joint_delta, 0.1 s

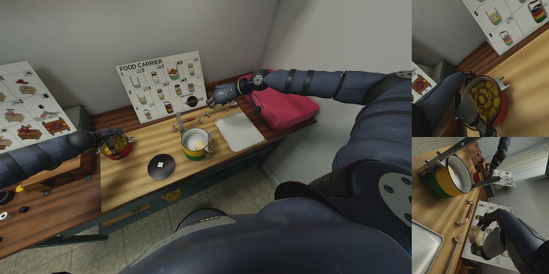R joints 89 66 -105 104 113 -27 -78, 565 -233 167, 54 5 -84, 5 100 8, 40, tips 15 19 124, 23 74 125, 7 73 125, -10 42 58, -22 41 53. L joints 79 55 -106 102 37 -51 78, 575 271 53, 1 0 -100, -100 -9 -1, 96, tips 15 20 118, 21 -115 118, 4 -115 120, -13 -112 119, -28 -108 100. Torso joints 779. Head -19 56. Camera 118 -23 619, 53 -18 -83, -33 -95 0

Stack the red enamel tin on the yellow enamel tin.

R480474543506549445422485t499505500i500496499m500498500r500500500l500500500 L499500498501505499497500t500472508i499522507m500512503r501505502l500500500
